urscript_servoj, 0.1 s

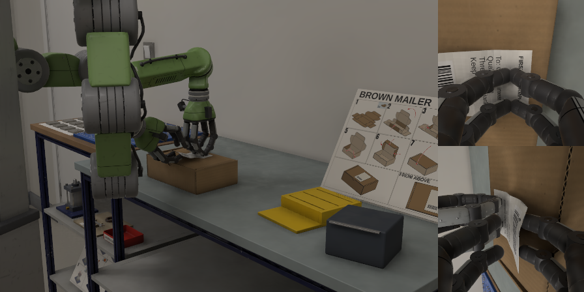R joints -40 -18 32 97 102 94 26, 528 -65 100, 80 -30 -52, -50 16 -85, 17, tips 18 -17 146, 18 16 146, -18 15 146, -18 -16 146. L joints -29 44 31 21 39 -118 -132, 602 -96 84, 1 0 -100, 93 -36 1, 0, tips 19 4 146, 18 -7 146, -18 -5 146, -18 6 146. Torso joints 762. Base. Camera -728 -855 462, 86 45 -23, 46 -89 -1
servoj([-0.6996, -0.3078, 0.5581, 1.6936, 1.7884, 1.6417, 0.4560]) # right
rq_move(221) # right
set_thumb([0.018, -0.017, 0.146]) # right
set_index([0.018, 0.016, 0.146]) # right
set_middle([-0.018, 0.015, 0.146]) # right
set_ring([-0.018, -0.016, 0.146]) # right
servoj([-0.5131, 0.7693, 0.5390, 0.3705, 0.6864, -2.0519, -2.3035]) # left
rq_move(255) # left
set_thumb([0.019, 0.004, 0.146]) # left
set_index([0.018, -0.007, 0.146]) # left
set_middle([-0.018, -0.005, 0.146]) # left
set_ring([-0.018, 0.006, 0.146]) # left
set_torso([0.762])
set_base([0.000, 0.000, 0.0000])

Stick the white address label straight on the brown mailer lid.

servoj([-0.7007, -0.3003, 0.5514, 1.7063, 1.7840, 1.6603, 0.4381]) # right
rq_move(209) # right
set_index([0.018, 0.022, 0.146]) # right
set_middle([-0.018, 0.018, 0.146]) # right
set_ring([-0.018, -0.017, 0.146]) # right
servoj([-0.5093, 0.7735, 0.5261, 0.3641, 0.6914, -2.0450, -2.3088]) # left
set_thumb([0.019, -0.005, 0.142]) # left
set_index([0.018, 0.008, 0.140]) # left
set_middle([-0.018, 0.009, 0.140]) # left
set_ring([-0.018, -0.006, 0.140]) # left
set_torso([0.758])
